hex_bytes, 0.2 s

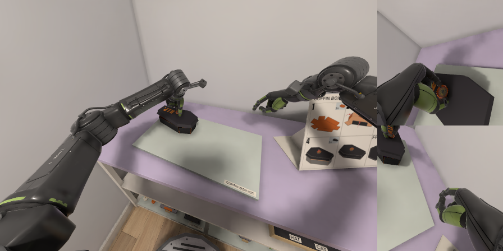R 311 303 396, 0 100 0, -29 0 96, 0, tips 33 78 95, 29 110 121, 5 41 64, -10 38 59, -22 37 54. L -51 373 529, 2 100 -1, 32 -1 -95, 14, tips 15 -26 124, 16 -64 125, 6 -45 63, -10 -43 56, -22 -41 51. Base. Head 8 41. Camera 484, 0 66 75, 100 0 0

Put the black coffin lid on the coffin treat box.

800800800800800800FFF8008008008008008008008008008008008008008008007F97EC8037FA8047D3FFF800800800800800800800800800800800800800800800800800800800800
